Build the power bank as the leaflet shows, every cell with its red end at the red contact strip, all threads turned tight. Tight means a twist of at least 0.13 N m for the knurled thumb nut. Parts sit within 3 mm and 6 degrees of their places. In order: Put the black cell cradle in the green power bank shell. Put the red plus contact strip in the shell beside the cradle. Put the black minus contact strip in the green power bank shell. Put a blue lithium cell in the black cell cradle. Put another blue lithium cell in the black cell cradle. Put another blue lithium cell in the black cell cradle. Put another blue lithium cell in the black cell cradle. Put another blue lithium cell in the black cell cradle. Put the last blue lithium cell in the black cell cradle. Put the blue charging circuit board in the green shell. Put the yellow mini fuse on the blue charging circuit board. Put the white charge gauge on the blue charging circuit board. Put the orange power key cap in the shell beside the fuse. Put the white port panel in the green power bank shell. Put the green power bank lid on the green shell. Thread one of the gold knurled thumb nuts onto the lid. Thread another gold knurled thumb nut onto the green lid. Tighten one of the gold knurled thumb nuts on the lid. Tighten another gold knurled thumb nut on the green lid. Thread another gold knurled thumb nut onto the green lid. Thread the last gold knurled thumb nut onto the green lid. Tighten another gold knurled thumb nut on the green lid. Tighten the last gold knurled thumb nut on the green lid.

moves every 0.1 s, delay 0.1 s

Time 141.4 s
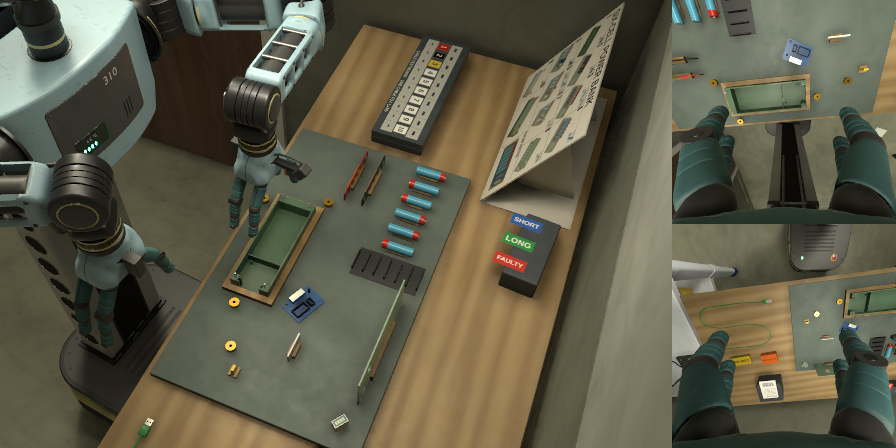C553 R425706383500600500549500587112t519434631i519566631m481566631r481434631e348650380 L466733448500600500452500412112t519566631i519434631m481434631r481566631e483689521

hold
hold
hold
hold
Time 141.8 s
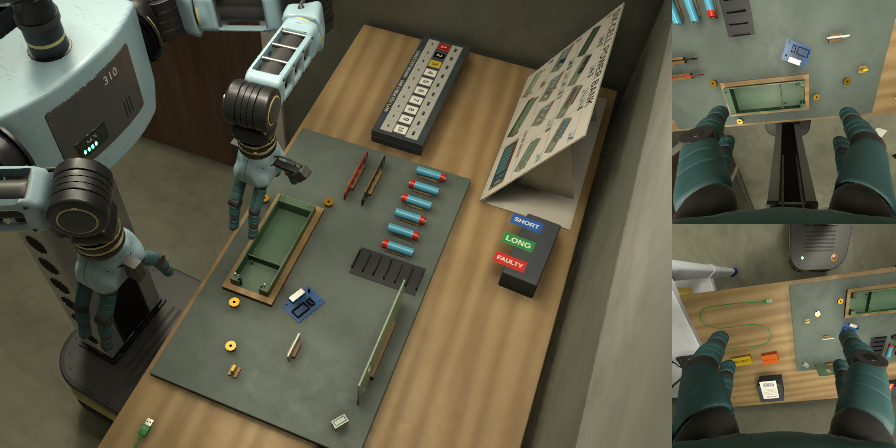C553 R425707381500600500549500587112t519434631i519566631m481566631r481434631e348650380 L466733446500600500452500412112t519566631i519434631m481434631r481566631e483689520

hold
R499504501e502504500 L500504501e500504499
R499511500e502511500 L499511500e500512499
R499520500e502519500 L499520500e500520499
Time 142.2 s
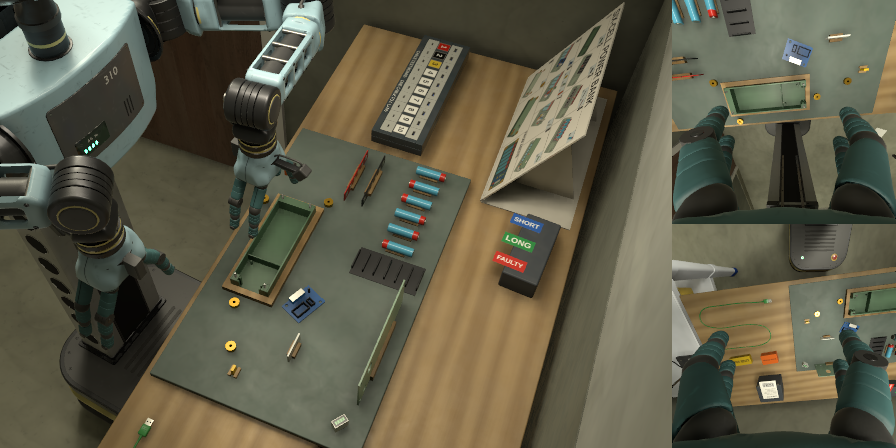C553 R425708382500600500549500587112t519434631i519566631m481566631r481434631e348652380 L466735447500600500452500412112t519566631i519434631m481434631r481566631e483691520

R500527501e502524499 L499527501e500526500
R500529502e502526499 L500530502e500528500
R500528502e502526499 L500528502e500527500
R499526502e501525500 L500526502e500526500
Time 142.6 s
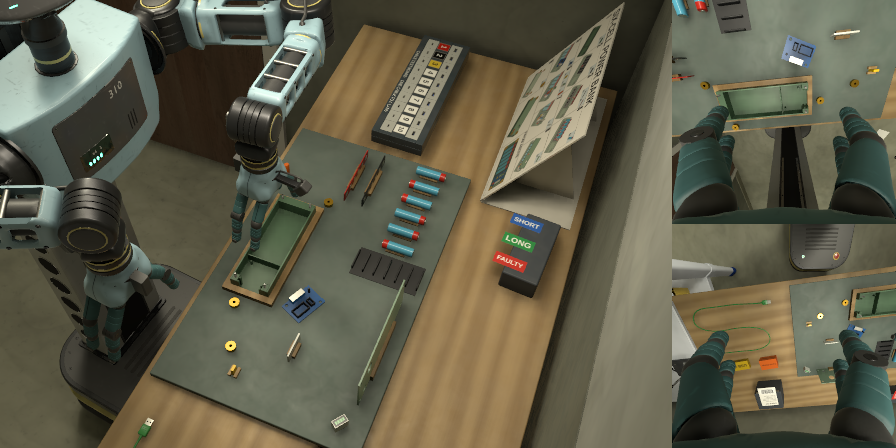C553 R425718382500600500549500587112t519434631i519566631m481566631r481434631e349661380 L466745447500600500452500412112t519566631i519434631m481434631r481566631e483700520

R499524502e501525500 L499524501e500525500
R499521501e501525500 L499521501e500524499
R499515501e501522501 L499515501e499520499
hold
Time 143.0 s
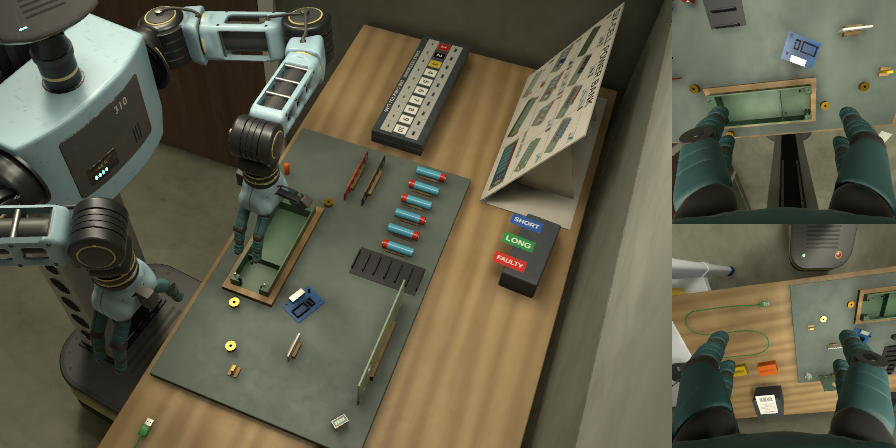C553 R425726382500600500549500587112t519434631i519566631m481566631r481434631e348669380 L466753447500600500452500412112t519566631i519434631m481434631r481566631e483709520

hold
hold
hold
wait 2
R499499500
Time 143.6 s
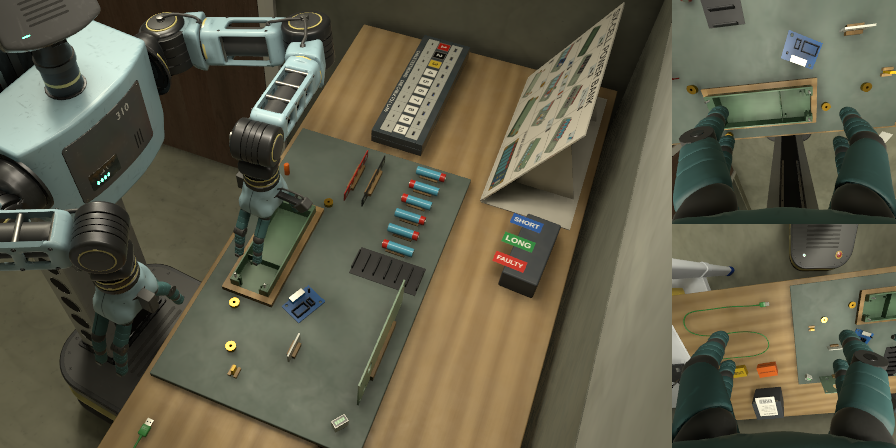C553 R425727382500600500549500587112t519434631i519566631m481566631r481434631e348671380 L466754447500600500452500412112t519566631i519434631m481434631r481566631e483709520

R497497497500501499500
R493495492501503497500
R488493486502504495500e482507497
R484491481503505493500e475511497
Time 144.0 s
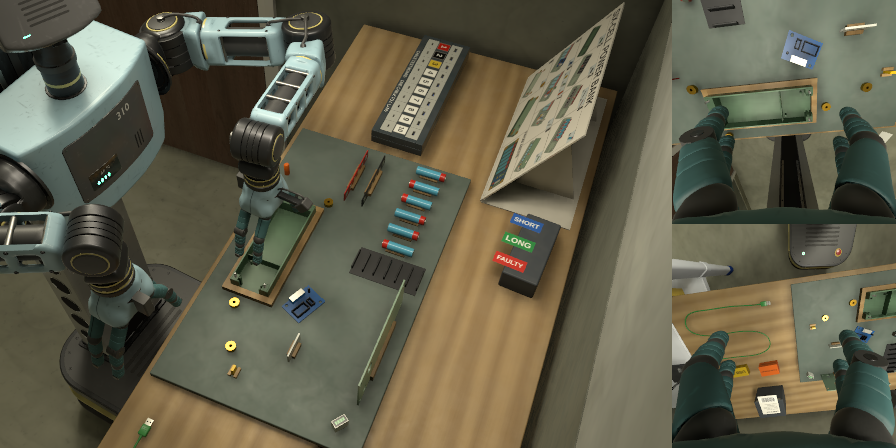C553 R423725379503600501551497586112t519434631i519566631m481566631r481434631e345672379 L466754447500600500452500412112t519566631i519434631m481434631r481566631e483709520

R480490477505506491500e470516496
R478491476506506490500e467523494
R476494476508505488500e466530492 L500500501
R478498478509503487500e467537490
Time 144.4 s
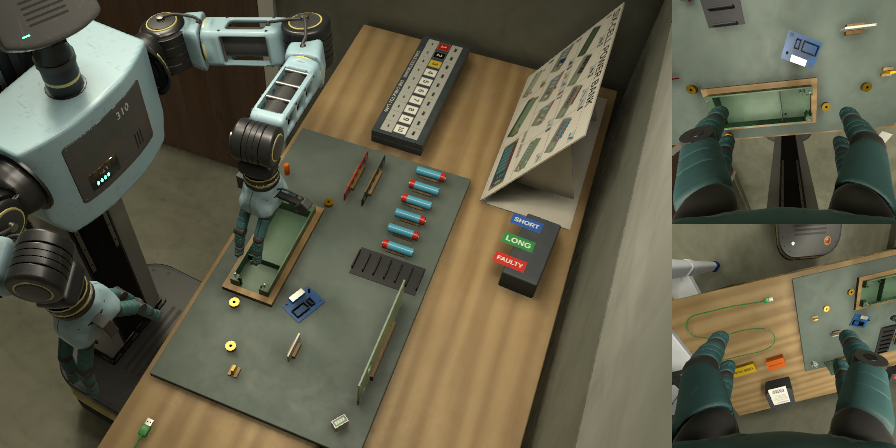C553 R416722370516598509556484581112t519434631i519566631m481566631r481434631e332680377 L466754447500600500452500412112t519566631i519434631m481434631r481566631e483710520

R481503483511501486500e471545488
R488507489512497486500e479549486
R496511497513493486500e489553484
R507513506512488486500e500553482
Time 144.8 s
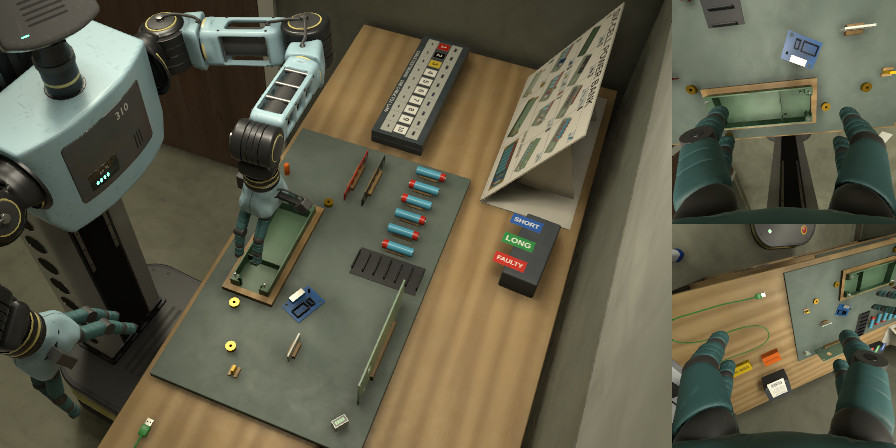C553 R412724365534591524549461578112t519434631i519566631m481566631r481434631e323698372 L466754446500600500452500412112t519566631i519434631m481434631r481566631e483710520

R518515515510482485500e513553479
R530518523507475485500e527550477
R541521530502467484500e540544477 Le499500499
R548525535497462483500e548533479 Le499500499
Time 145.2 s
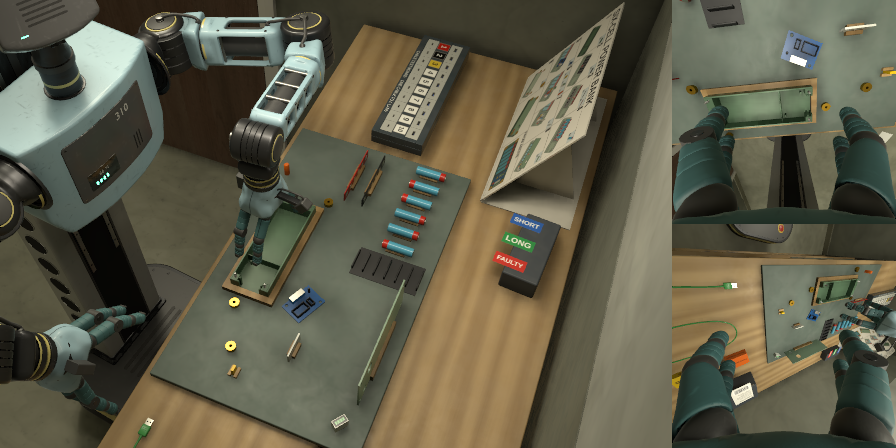C553 R421730372540581543517447583112t519434631i519566631m481566631r481434631e331716365 L466754446500600500452500412112t519566631i519434631m481434631r481566631e483710521

R551527539492459483500e550520483
R548528541488458483500e551507487 Le500498501
R543528541486459484500e550497491 Le500498501
R537528539484460486500e547490495 Le500500501
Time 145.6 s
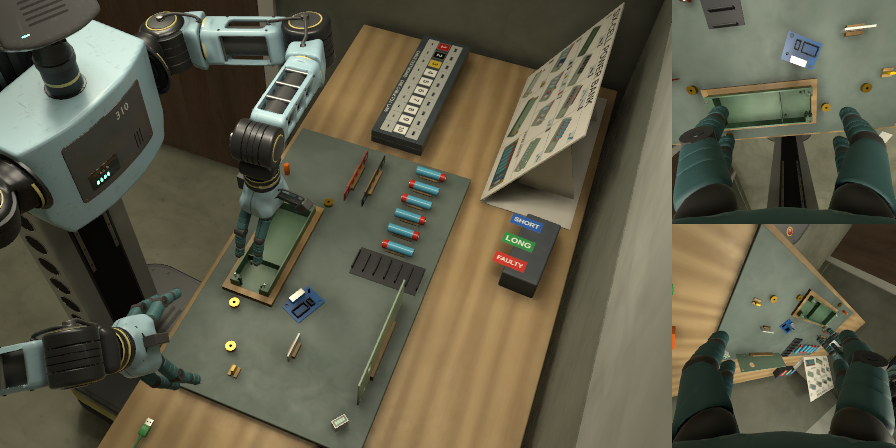C553 R441742388529580553456462581112t519434631i519566631m481566631r481434631e349721360 L466754447500600500452500412112t519566631i519434631m481434631r481566631e483709521

R531527535482462488500e544484498 Le500500500
R526526528481465490500e540480501
R520523521481468491500e533477503
R515521514482472493500e529476505
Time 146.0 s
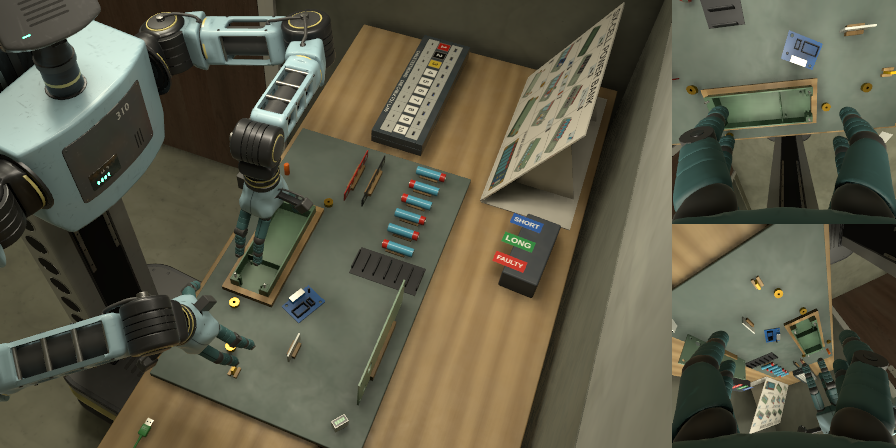C553 R450751397517588544421485559112t519434631i519566631m481566631r481434631e364714359 L466754447500600500452500412112t519566631i519434631m481434631r481566631e483709521

R510517508484476495500e524476506
R507514503486481496500e519480506
R505511500488485497500e513484505
R503507499491489498500e509488504
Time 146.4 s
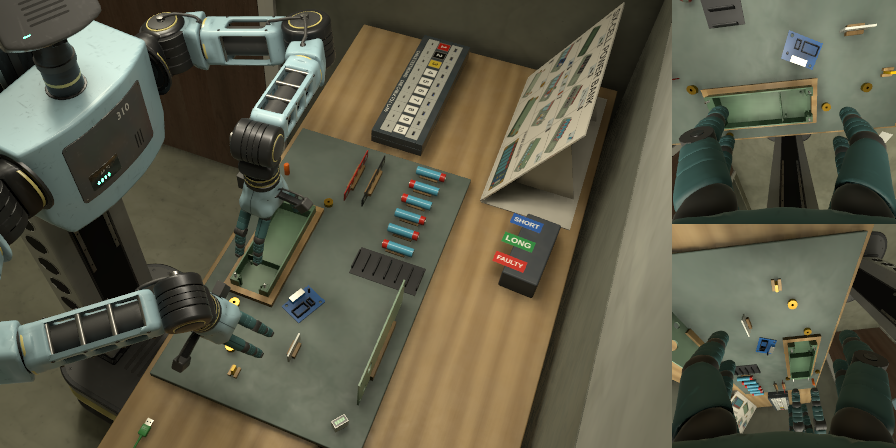C553 R452757398512594533409497542112t519434631i519566631m481566631r481434631e371707361 L466754447500600500452500412112t519566631i519434631m481434631r481566631e483709521

R502504499494493499500e507492503
R500501500
hold
hold
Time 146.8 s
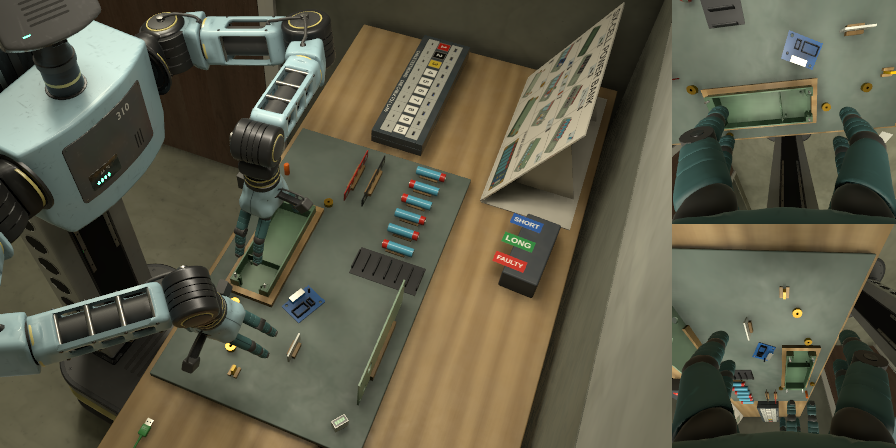C553 R453758398511595529407499536112t519434631i519566631m481566631r481434631e373705362 L466754447500600500452500412112t519566631i519434631m481434631r481566631e483709521

hold
hold
hold
R499499502
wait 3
Rt500512500i500488500m500488500r500512500 L505498501500504500500t500490500i500510500m500510500r500489500
L512497502500510500500t500493502i500510503m500510503r500489503
Rt500511500i500489500m500489500r500511500 L525494502500519500500t500497500i500503500m500503500r500497500
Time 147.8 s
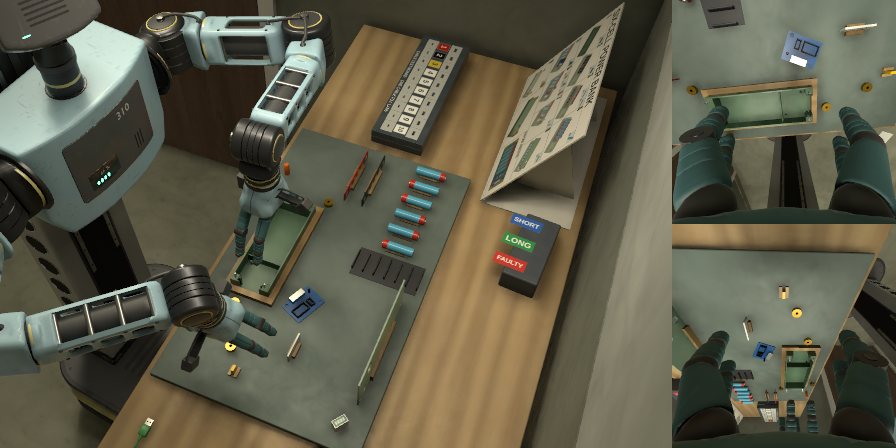C553 R453757398511595529407499536103t519441632i519560632m481560632r481440632e373705362 L467754447500600500449500414106t519561632i519439632m481439632r481561632e483709521

Rt500510499i500490499m500490499r500510499 L538493502500529500500t500497499i500503499m500503499r500497499
Rt500511500i500489500m500490500r500510500 L551493502500539500500t500498499i500501499m500501499r500499499
Rt500511500i500489500m500489500r500511500 L560496503500546500500t500497499i500502499m500502499r500498499
Rt500512500i500489500m500489500r500511500 L566507503499550500500t500493501i500510501m500510501r500490501
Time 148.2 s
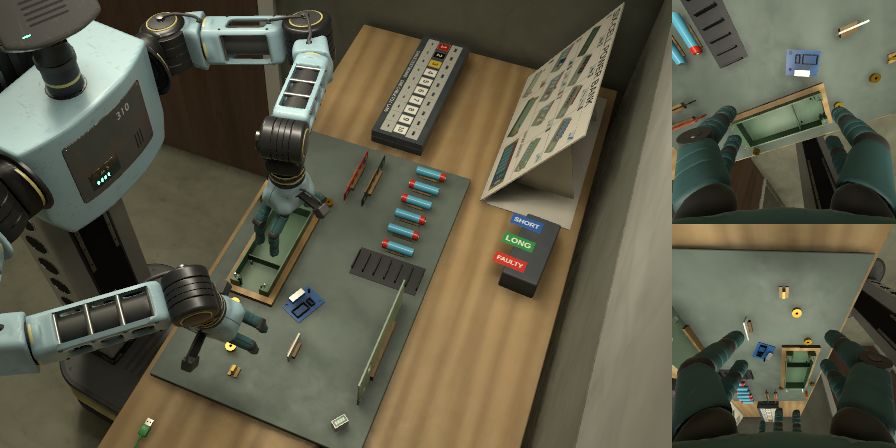C553 R453757398511595529407499536076t519454631i519547631m481548631r481452631e373705362 L481751447499600500421500439098t519557631i519443632m481443632r481557632e483710522

Rt500511500i500489500m500489500r500511500 L567521503499552499500t500483502i500525502m500525502r500475502
Rt500512500i500489500m500489500r500511500 L567537503499551499500t500496501i500505501m500505501r500495501
Rt500512500i500488500m500489500r500511500 L564548503499549498500t500506498i500493498m500493498r500508498
Rt500512500i500488500m500488500r500512500 L555553503499542498500t500510499
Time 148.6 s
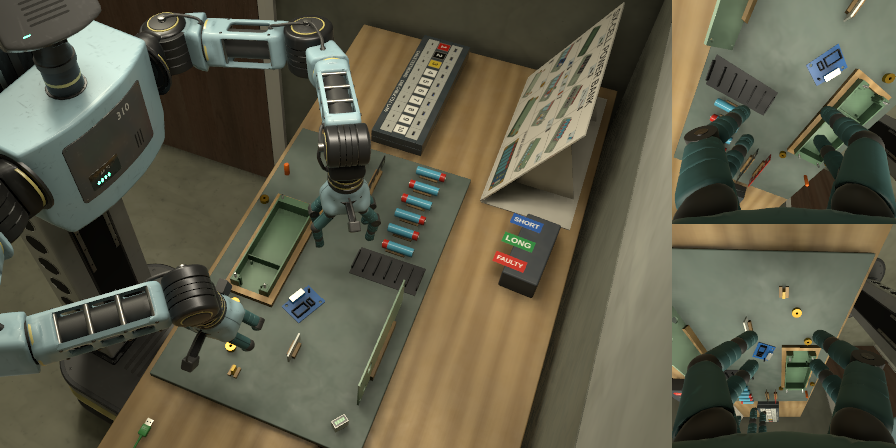C553 R453757398511595529407499536050t519469631i519535631m481535631r481465631e373705362 L506760447498600500400498498075t519547633i519456633m481456633r481544633e483715519

Rt500513500i500488500m500488500r500512500 L543552502499534498500t500506499r500509498
R499500501t500512500i500487500m500487500r500513500 L528542502500522498500
R498502501t500506500i500488500m500488500r500512500 L516530501500513498500i500498500m500498500
R498505501t500504500i500494500m500494500r500506500 L506516501
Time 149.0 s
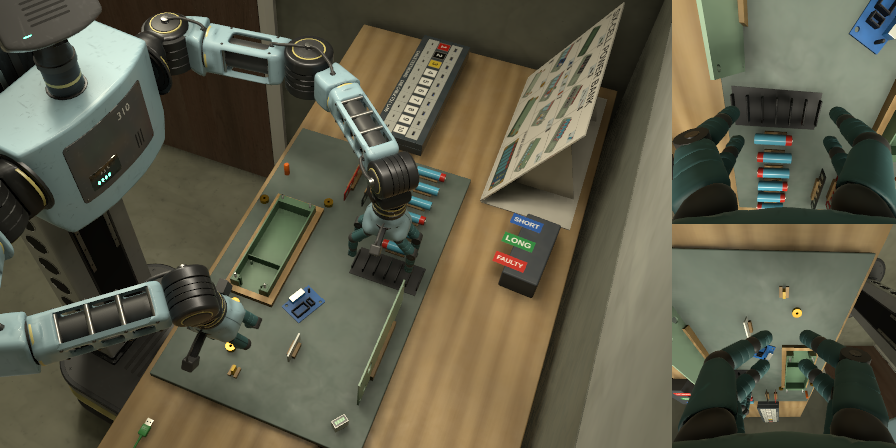C553 R453758398511595529407499536020t519484631i519520632m481521632r481479632e372705362 L520777448498600501407498536094t519556631i519445631m481445631r481555631e482722514

R499509501t500502499i500497499m500497499r500503499
R499511501t500505498i500493497m500493497r500507497
R500513501t500501500i500498500m500497500r500503500
R499513501t500499500
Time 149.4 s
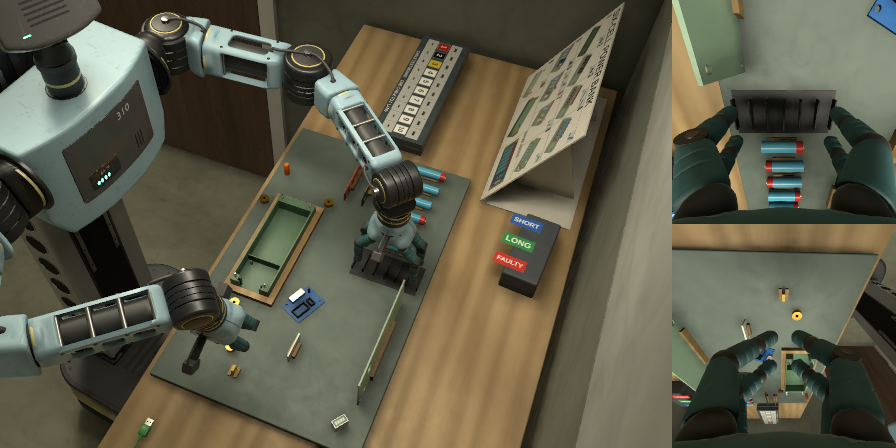C553 R452761398511595529407499536009t519488630i519513630m481514630r481486630e373706362 L521780448500600500408500539095t519556631i519444631m481444631r481555631e482722514

R499514501t500498501m500501501r500499501
R499514501 L499500501
R499513501
R499510501
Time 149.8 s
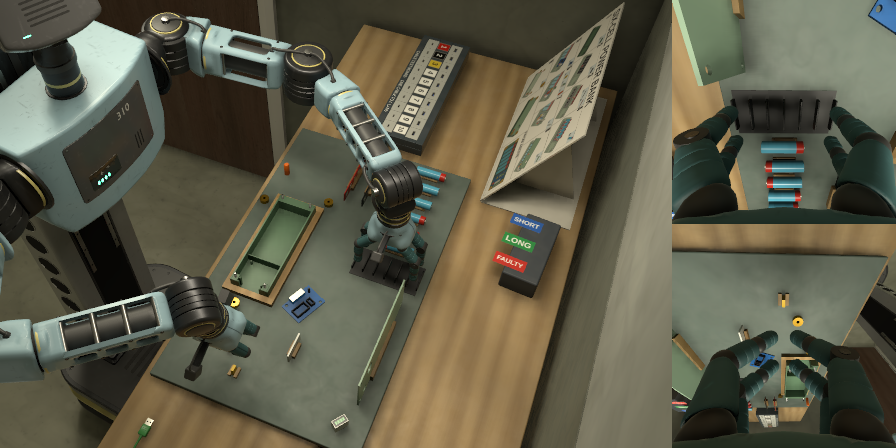C553 R452766398511595529407499536012t519486631i519514631m481514631r481486631e373708361 L521780448500600500408500539095t519556631i519444631m481444631r481555631e482722514

R500507501
R500504501
hold
hold
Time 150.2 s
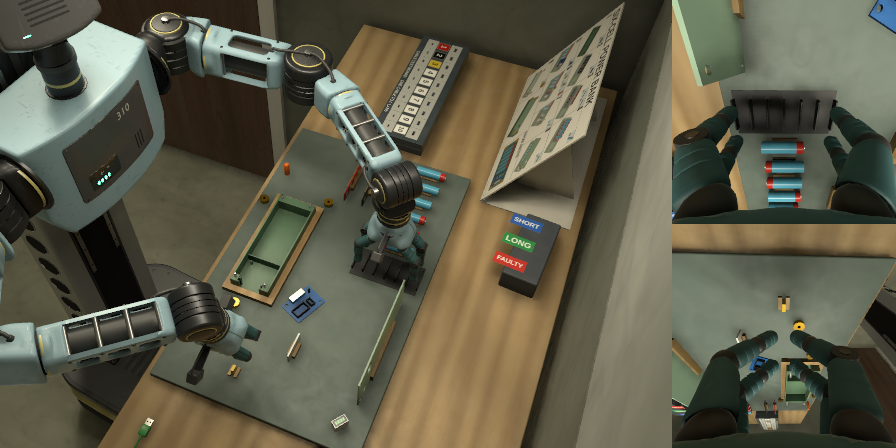C553 R453769398511595529407499536012t519486631i519514631m481514631r481486631e373709361 L521780448500600500408500539095t519556631i519444631m481444631r481555631e482722514

hold
hold
R499499501
L499499501
hold
L498499502
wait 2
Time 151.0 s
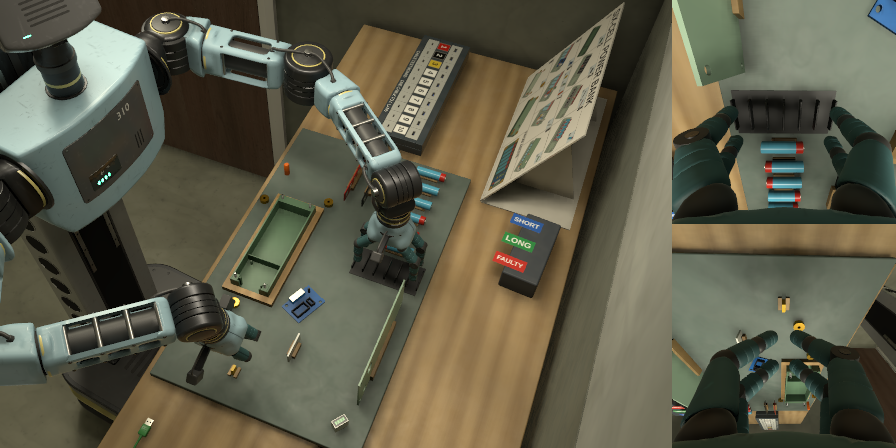C553 R452769398511595529407499536012t519486631i519514631m481514631r481486631e373709361 L521780448500600500408500539095t519556631i519444631m481444631r481555631e482722514

L499499501
hold
L500502500
L500507500
L500513500
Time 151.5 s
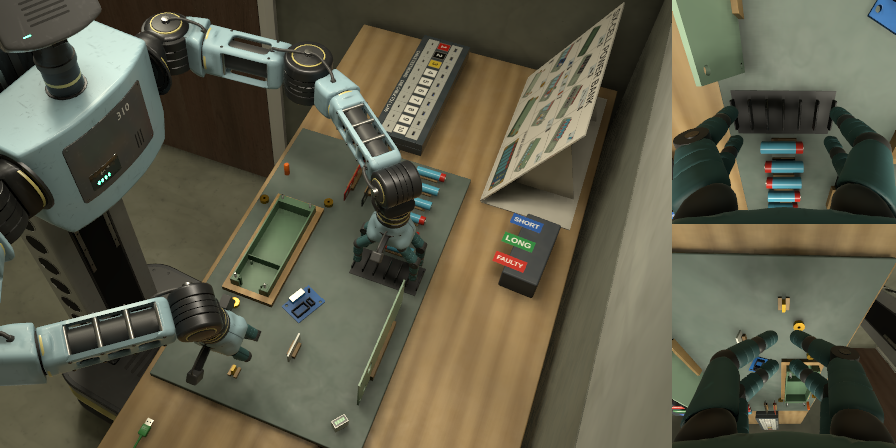C553 R452769398511595529407499536012t519486631i519514631m481514631r481486631e373709361 L521781448500600500408500538095t519556631i519444631m481444631r481555631e482723514

L500516500
L500515501
L499511501
L499507501
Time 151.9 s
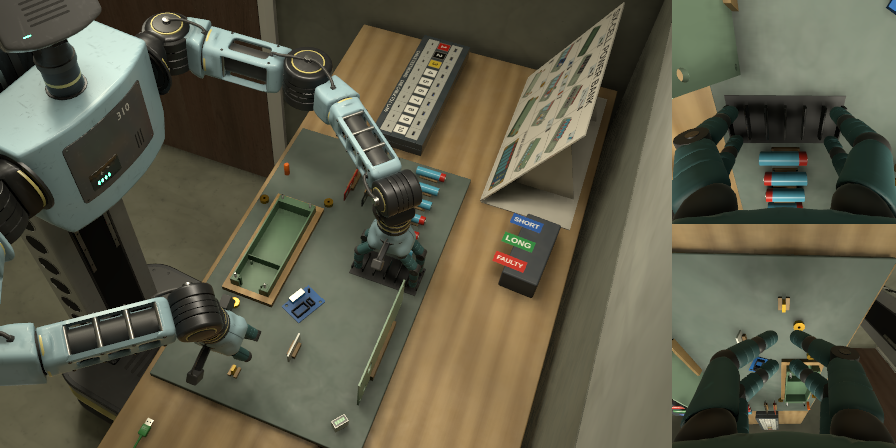C553 R453769398511595529407499536012t519486631i519514631m481514631r481486631e373709361 L522786448500600500408500539095t519556631i519444631m481444631r481555631e482725513

hold
hold
hold
Lt500495500i500505500m500505500r500495500
hold
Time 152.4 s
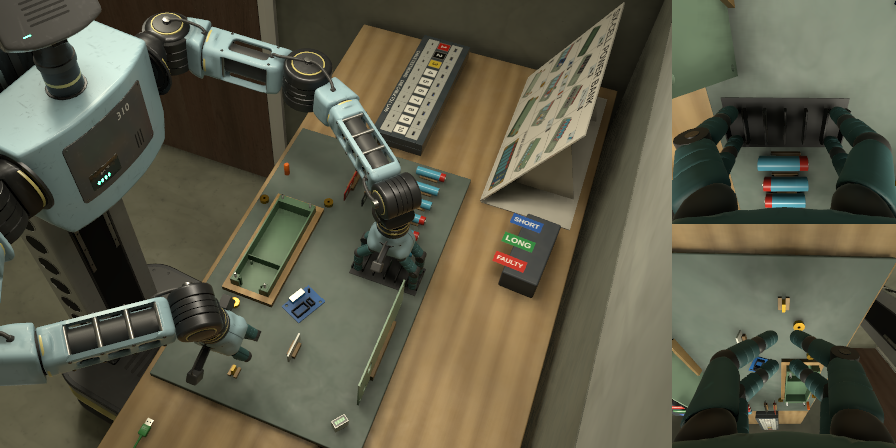C553 R452769398511595529407499536012t519486631i519514631m481514631r481486631e373709361 L522787448500600500408500539094t519555631i519445631m481445631r481555631e482726513

Lt500495500i500505500m500505500
Lt500498500i500504501m500504501r500495501
Lt500494501i500512502m500511502r500488502
Lt500489501i500519501m500519501r500482501
L498498501t500489501r500482501
L497494502500498499500i500518501m500518501
L493487503500495499500r500482501
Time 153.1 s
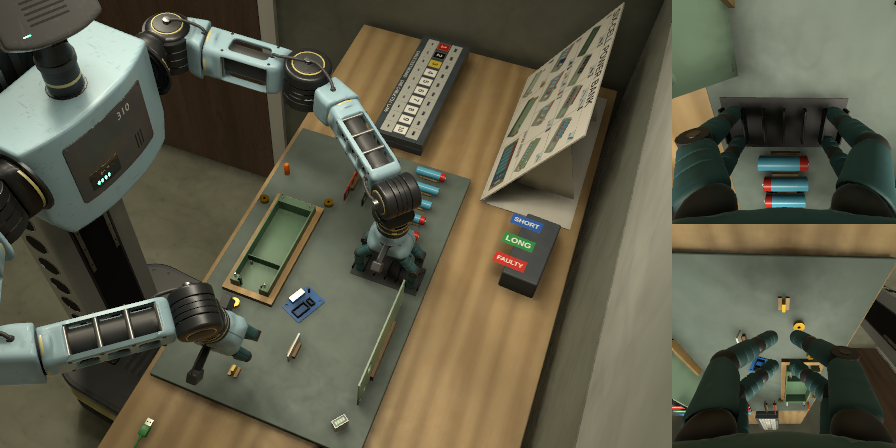C553 R453769398511595529407499536012t519486631i519514631m481514631r481486631e373709361 L521787448500600500408500538087t519551631i519449631m481449631r481551631e482725513

L483476508500486500500i500517501
L470468512500476500500
L454467518499462501500
L442473523500452501500
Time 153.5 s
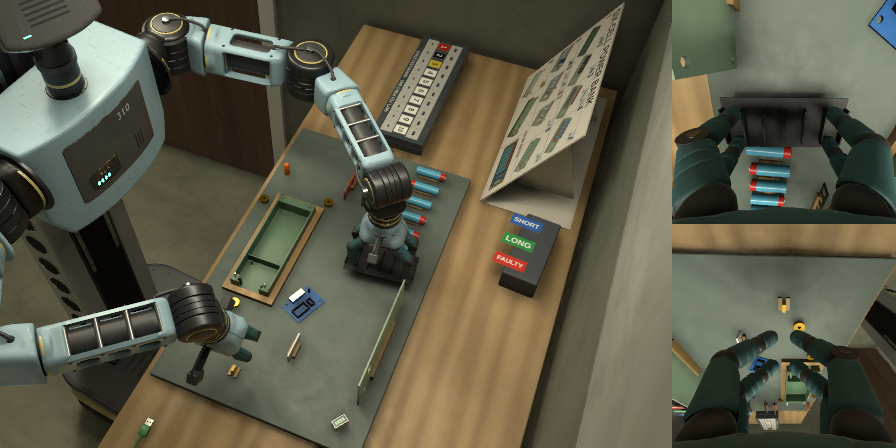C553 R453769398511595529407499536012t519486631i519514631m481514631r481486631e373709361 L515778450501600500402501519087t519551631i519449631m481449631r481551631e484721523

L434483526500445501500
L431492527500443501500
L430501527500442502500
L432507526500443502500
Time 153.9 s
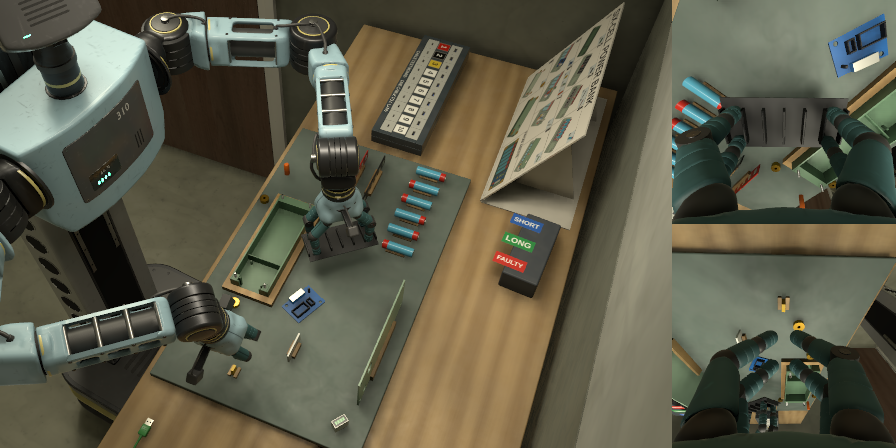C553 R452769398511595529407499536012t519486631i519514631m481514631r481486631e373709361 L492773459502600499411501454087t519551631i519449631m481449631r481551631e484721537

L440512523500450502500
L451515519501459502500e498506511
L466514513501472502500e499504506
L480511508501483502500
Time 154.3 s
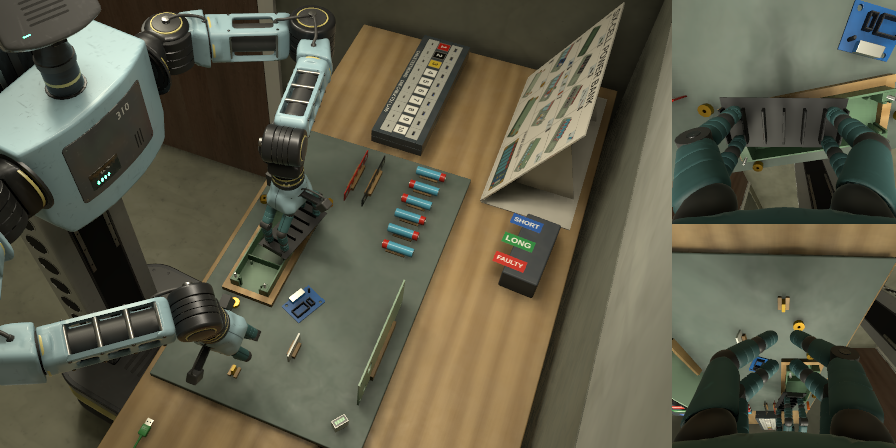C553 R452769398511595529407499536012t519486631i519514631m481514631r481486631e373708361 L472777466501600499452500412087t519551631i519449631m481449631r481551631e483723542

L490506504
hold
hold
hold
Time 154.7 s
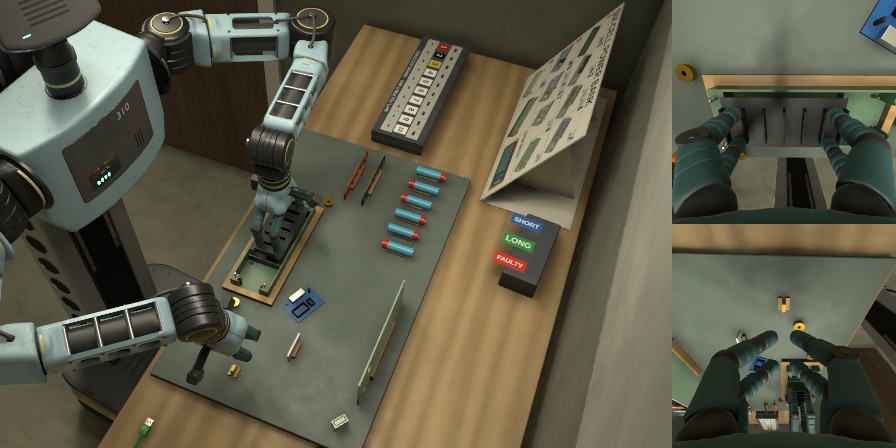C553 R453769398511595529407499536012t519486631i519514631m481514631r481486631e373709361 L468779468500600500461500408087t519551631i519449631m481449631r481551631e483724543

hold
L500500500
L500501499499499500500
L500505499
L499509500
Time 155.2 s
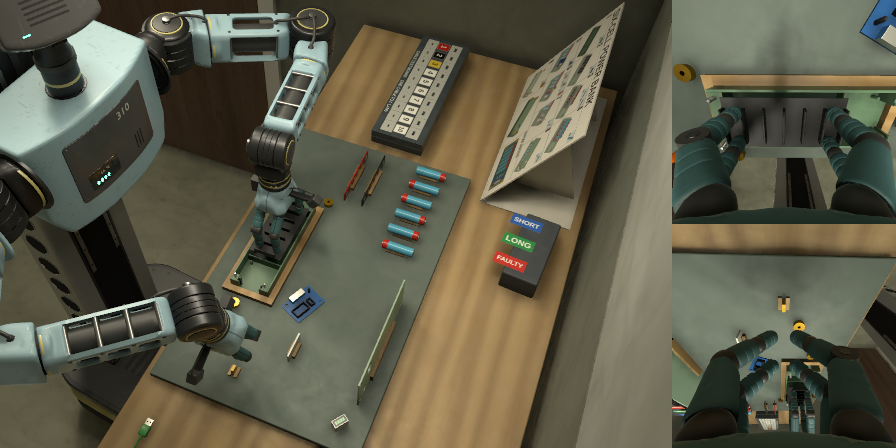C553 R453769398511595529407499536012t519486631i519514631m481514631r481486631e373709361 L468780467500600499462499408087t519551631i519449631m481449631r481551631e483724543

L499513500
L499514500
L499512500
L499509501
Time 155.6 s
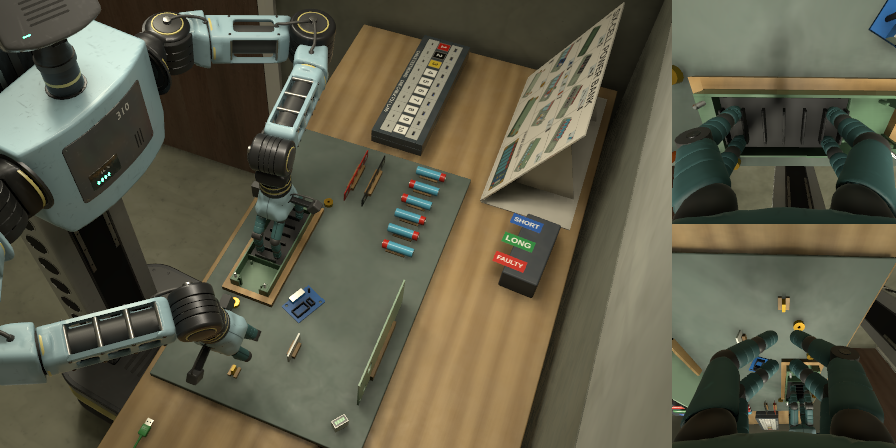C553 R453769398511595529407499536012t519486631i519514631m481514631r481486631e373709361 L468785467500600499462499408087t519551631i519449631m481449631r481551631e483726542

hold
L500502501
hold
hold
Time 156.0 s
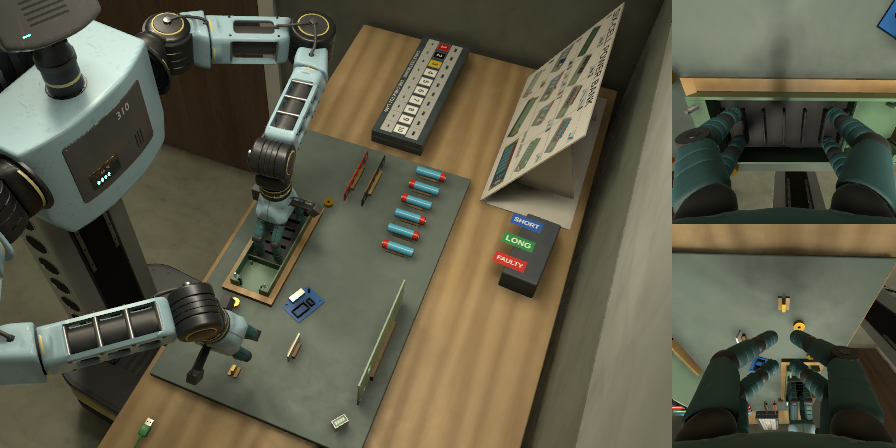C553 R453769398511595529407499536012t519486631i519514631m481514631r481486631e373709361 L468786467500600499462499408088t519552631i519448631m481448631r481552631e483727542

hold
Lt500494501i500509501m500509501r500491501
Lt500501500i500501500m500501500r500501500
Lt500502500i500498500m500498500r500502500
Lt500503500i500497500m500497500r500503500
hold
Lm500499500r500501500
L499496501
L499491501m500499500
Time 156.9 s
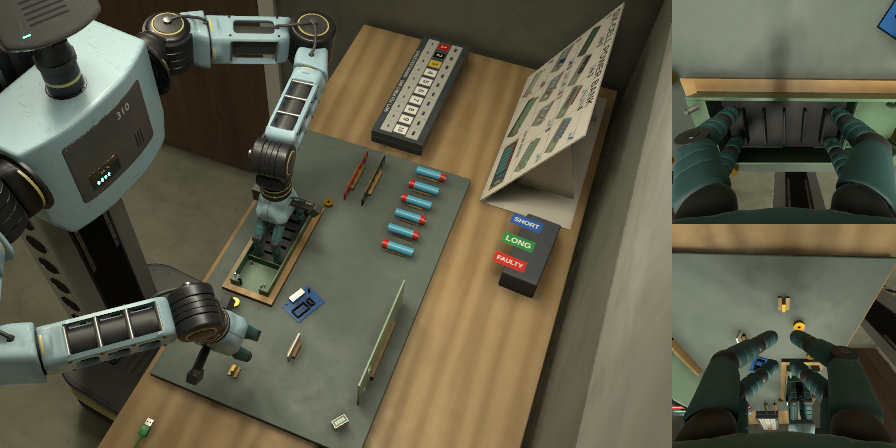C553 R453769398511595529407499536012t519486631i519514631m481514631r481486631e373709361 L468786467500600499462499408094t519555631i519445631m481445631r481555631e483727543

L499487501i500499500
L500484501r500501500
L499486501
L499491500
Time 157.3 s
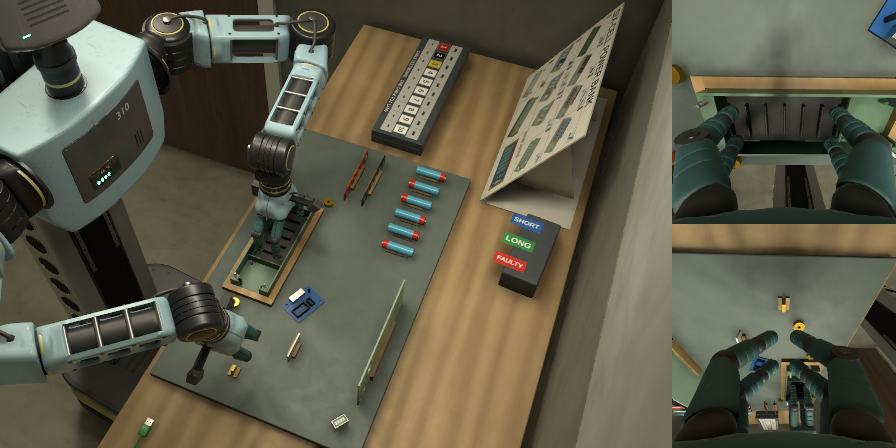C553 R453769398511595529407499536012t519486631i519514631m481514631r481486631e373709361 L468781467500600499462499408095t519555631i519444631m481445631r481556631e483725543

hold
hold
hold
L502487504500497500500t500488500i500511500m500511500r500489500
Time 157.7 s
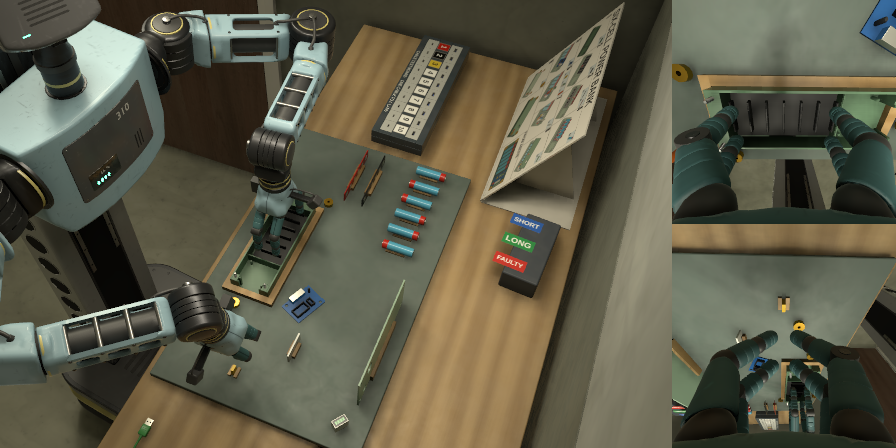C553 R453769398511595529407499536012t519486631i519514631m481514631r481486631e373709361 L468780467500600499462499408095t519555631i519444631m481445631r481556631e483724543

L506476508500492500500
L513477515500485500500t500489500i500511500m500511500r500489500
L518486521501478500500t500489500i500511500m500511500r500489500
L525494527501471500500t500488500i500511500m500511500r500489500
